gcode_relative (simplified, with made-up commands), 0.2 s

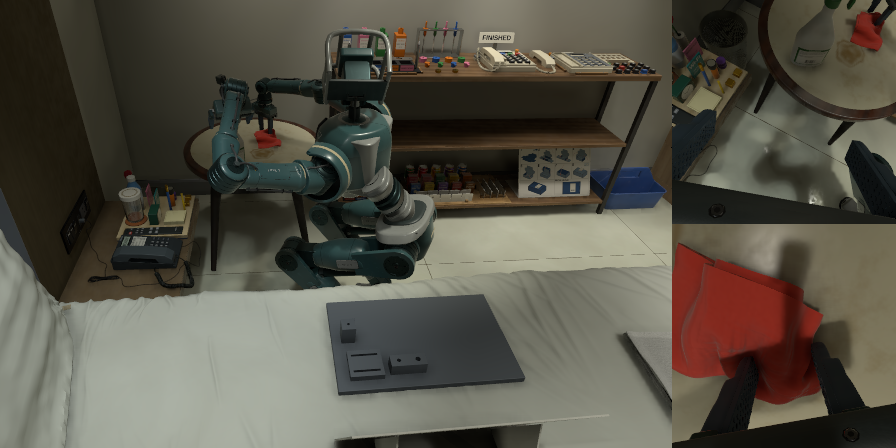R 604 -442 541, 1 -1 -100, 95 -30 1, 46. L 410 135 852, 46 -46 -76, -71 -71 0, 110. Base. Camera -449 1417 1547, 28 -76 -59, -93 -37 4

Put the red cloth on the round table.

T1 G91 G1 X0.0 Y0.0 Z0.0 A0.0 B0.0 C0.0 S50.5
